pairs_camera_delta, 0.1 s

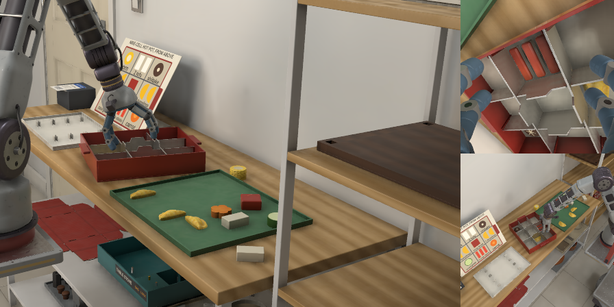R -266 -45 1853, 30 89 35, -95 26 17, 102, tips 18 -59 147, 18 58 147, -18 59 147, -18 -59 147. Base. Camera 657, 4 -95 -31

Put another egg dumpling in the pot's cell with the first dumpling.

position x=+14 y=+23 z=-48 rotation rx=+0.9 ry=+12.4 rz=+10.3 grip=-15 thumb thumb_x=+0 thumb_y=+5 thumb_z=+0 index index_x=+0 index_y=-11 index_z=+0 middle middle_x=+0 middle_y=-11 middle_z=+0 ring ring_x=+0 ring_y=+11 ring_z=+0 | base forward=+0 left=+0 turn_left=+0.0
